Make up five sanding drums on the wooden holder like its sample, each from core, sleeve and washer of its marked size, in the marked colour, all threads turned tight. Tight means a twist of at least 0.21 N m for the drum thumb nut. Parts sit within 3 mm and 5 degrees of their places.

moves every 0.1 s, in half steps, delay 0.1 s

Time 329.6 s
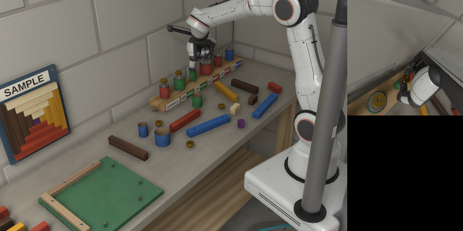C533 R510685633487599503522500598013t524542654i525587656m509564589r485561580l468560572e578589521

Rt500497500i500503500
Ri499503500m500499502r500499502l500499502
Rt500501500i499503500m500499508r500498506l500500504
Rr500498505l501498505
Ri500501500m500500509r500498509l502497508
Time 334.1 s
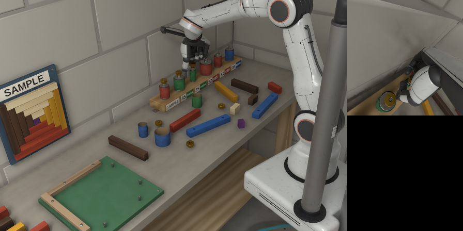C533 R504686630487599503522500598012t527544653i525593656m509562606r486557593l470555585e576590522

R531500507
R545500499t499499500
R543502484
R530502472i500493498
R524500485i500491497
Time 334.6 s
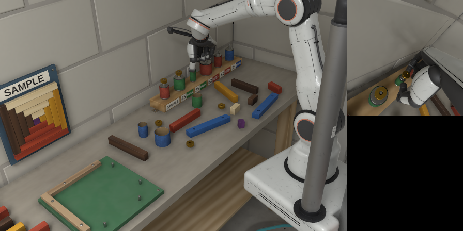C533 R511685629487599503521500598019t524540654i524599658m509562606r486557593l470555585e580588518

R525498518i501491497
R521500545i500493498
R508500555i500500501
R495498539i499502501
R483498507
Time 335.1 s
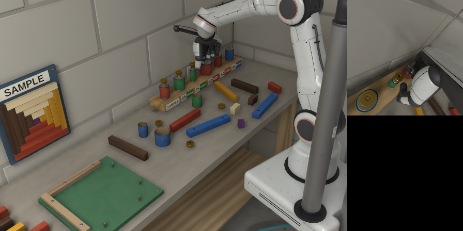C533 R516686635486599502522501598014t524540654i525590656m509562605r486557593l470555585e580588521

R473496492t503502500
R462498497t505503500i500501500
R466498506t506504500
Rt507507499
Rt505508498
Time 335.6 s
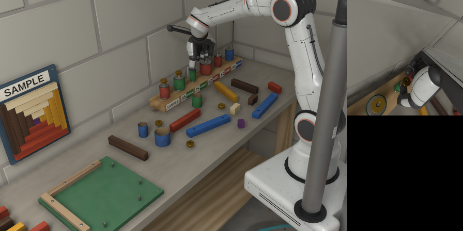C533 R509686635486599503522500598021t523535656i524593657m509562606r486557593l470555585e577590524

Rt502508498
hold
Rt499508498
R498496512
R494496522t498508497
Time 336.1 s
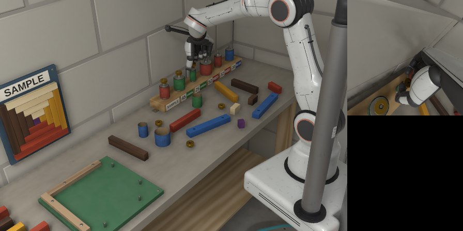C533 R508686636487599503522500598018t527539656i524593657m509562606r486557593l470555585e576590524

R485498506t497508497
R478498474
R485496450t497502499
R499496442t499496501
R513498464t500494502
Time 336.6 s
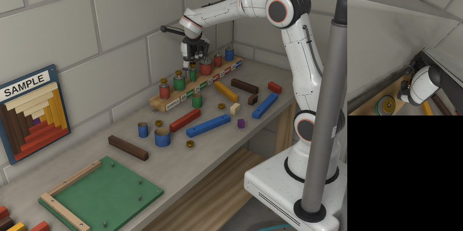C533 R504686631487599503522500597010t524547653i524593657m509562606r486557593l470555585e576590521

R521500498
R535502505
R547500498i499498499
R542500482t500499500
R527500471i500492498
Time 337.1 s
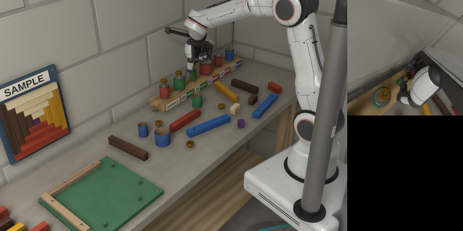C533 R509686629487599503521500598018t524541655i524599658m509562606r486557593l470555585e579588519

R522500491i501491498
R525500524i501491497
R520500548
R506500556i500501500
R491498534i500502501
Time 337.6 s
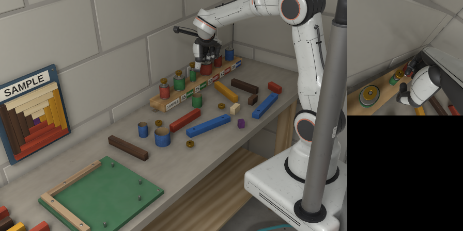C533 R516686632486599503522500598015t524540655i525590655m509562605r486557593l470555585e581588519

R481498501i500503501
R470496491
R461498499t505503500
R463498515
R474498526t507508499
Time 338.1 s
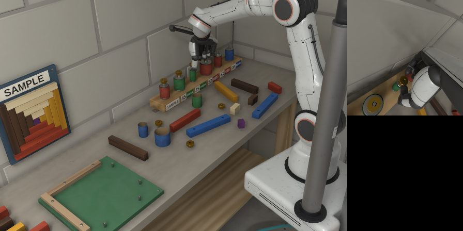C533 R510686635486599502522501598022t520535656i525593656m509562606r486557593l470555585e578590523

R480498509t504510497
R477498475t502509497
R485496450t499503499
R499496442t498498501
R514498466t497496501
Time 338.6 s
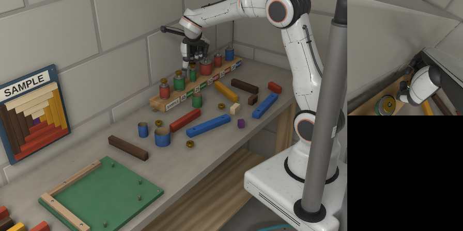C533 R504686632487599503522500598012t527544653i525593656m509562606r486557593l470555585e575591523

R523500497
R533502506i499498500
R544500497
R542500482i499495499
R529502471
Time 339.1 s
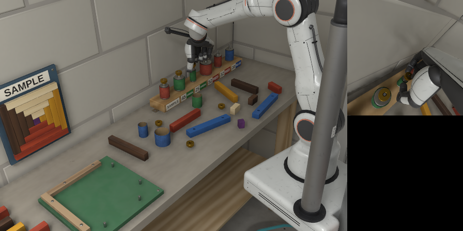C533 R509686630487599503521500598019t524540654i524599658m509562606r486557593l470555585e579588519

R522500491i501492497
R525500524i501492497
R518500549i500495498
R505498554i500501500
R490498532
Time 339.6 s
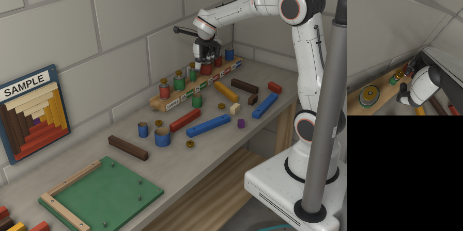C533 R516686632486599503522501598015t524540654i525591656m509562605r486557593l470555585e581588519

R481498501
R471498493
R461498501t505503500
R462498514t507505500
R474498526t508508499
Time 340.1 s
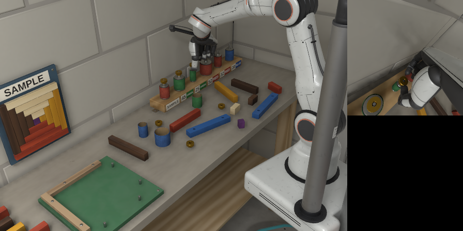C533 R510686635486599502522501598022t519534655i525592656m509562606r486557593l470555585e578590523

R482500508t505509498
R477498475t502508498
R483496449t499503499
R499496442t497498500
R513498464
